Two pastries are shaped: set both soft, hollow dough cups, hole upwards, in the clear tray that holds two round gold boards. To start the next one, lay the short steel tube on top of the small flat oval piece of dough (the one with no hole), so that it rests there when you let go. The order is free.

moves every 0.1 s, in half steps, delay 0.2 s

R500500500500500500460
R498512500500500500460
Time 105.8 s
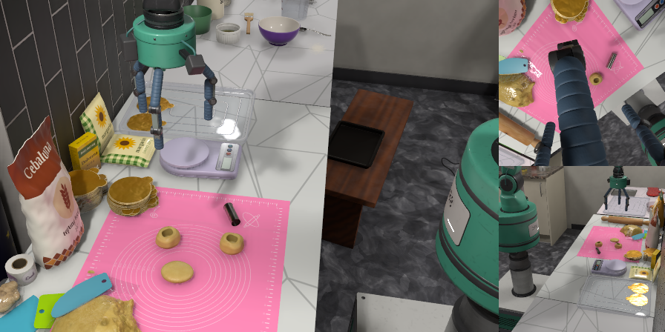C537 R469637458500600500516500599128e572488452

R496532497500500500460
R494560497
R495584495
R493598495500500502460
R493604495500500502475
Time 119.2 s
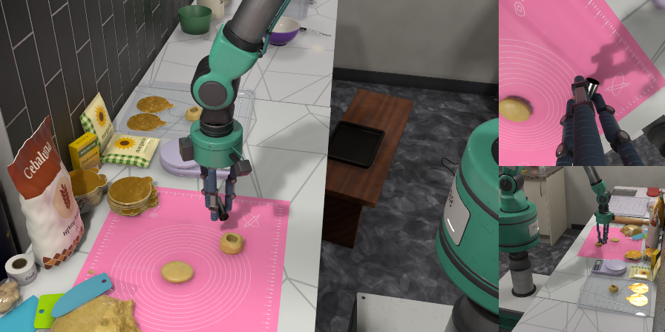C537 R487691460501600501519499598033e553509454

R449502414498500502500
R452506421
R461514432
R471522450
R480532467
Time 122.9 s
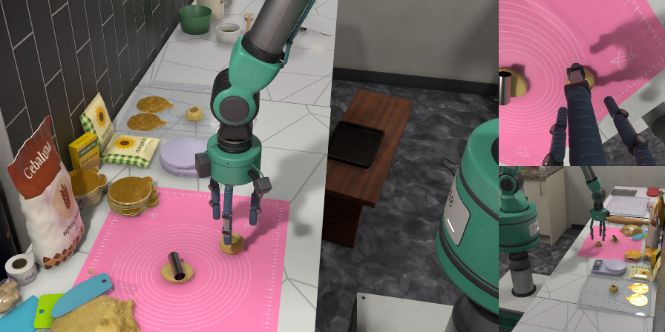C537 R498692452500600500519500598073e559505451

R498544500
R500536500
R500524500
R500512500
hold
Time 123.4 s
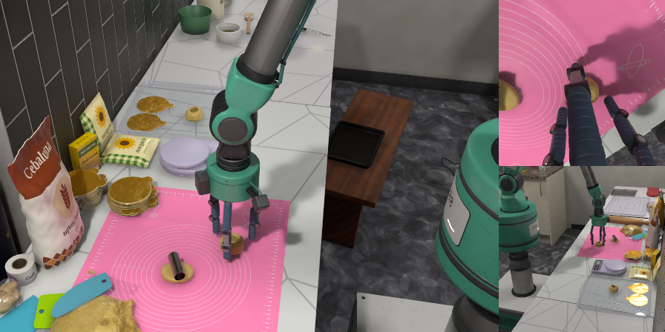C537 R498703452500600500519500598073e552514451

hold
R500498500500500500472
R500500500
hold
hold
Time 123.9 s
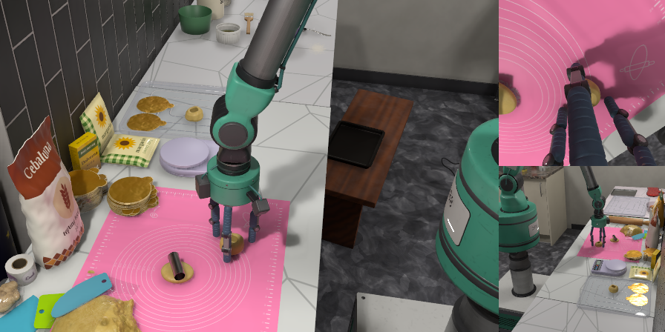C537 R498704452500600500519500598073e552514451

hold
hold
R500498500
R500488500
R500474500
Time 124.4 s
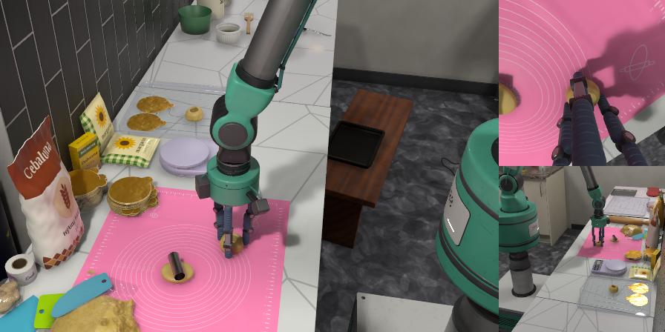C537 R498704452500600500519500598045e552514451

R500460500
R502452500
R500454500
R500464500
R498482500
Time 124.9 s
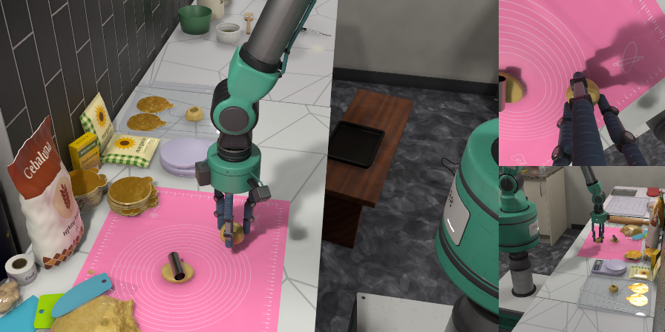C537 R498695452500600500519500598045e556508451

R502494500
hold
hold
R499492520
R496484546
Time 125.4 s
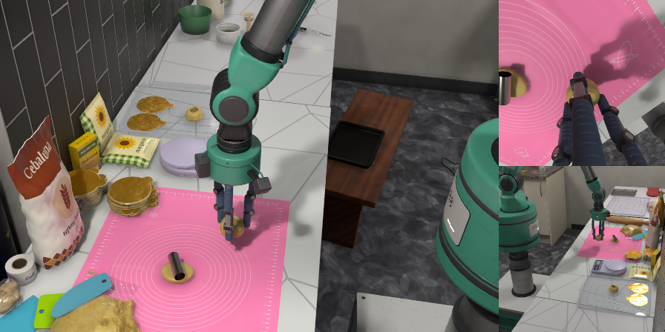C537 R498691452500600500519500598045e559505451

R494478574
R493480594
R494486606
R493492610
R491498610
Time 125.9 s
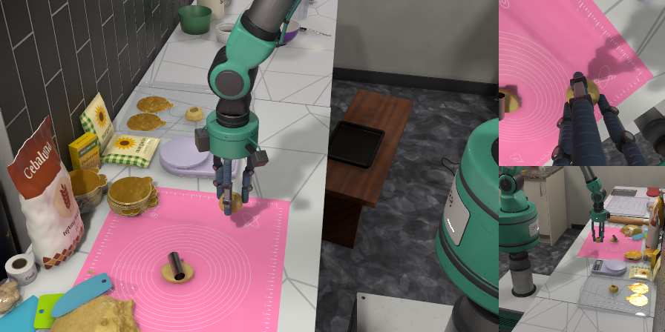C537 R497687470500600499519501598045e561504459

R493500610
R493500610
R493498610
R493500610
R491498610
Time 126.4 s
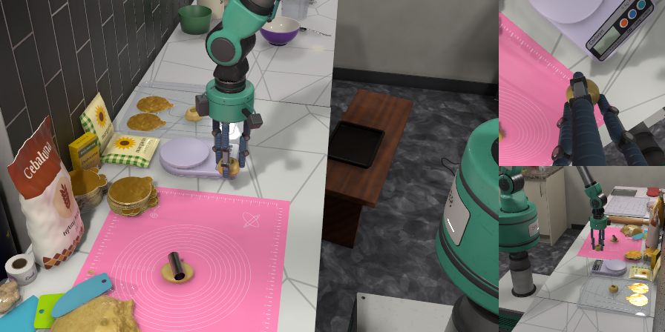C537 R495687502500600499519501598045e561507479

R491500610
R491500610
R493500610
R493498610
R493500610
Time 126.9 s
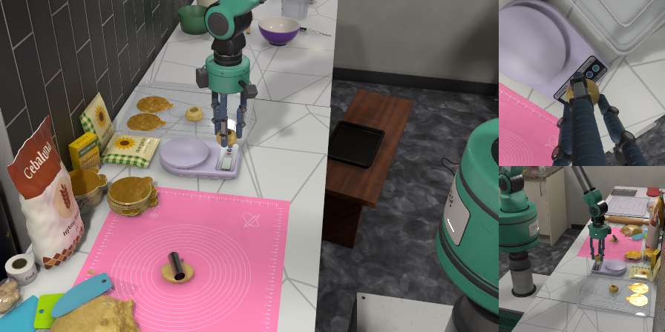C537 R492687533500600499519501598045e560512495

R491500610
R491500608
R491500608
R493502610
R493510608
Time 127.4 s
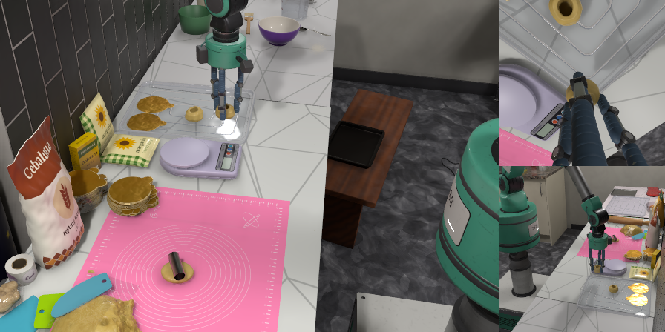C537 R490687559500600499519501598045e560518507

R493526596
R493542578
R497554550
R499558522
R500548502
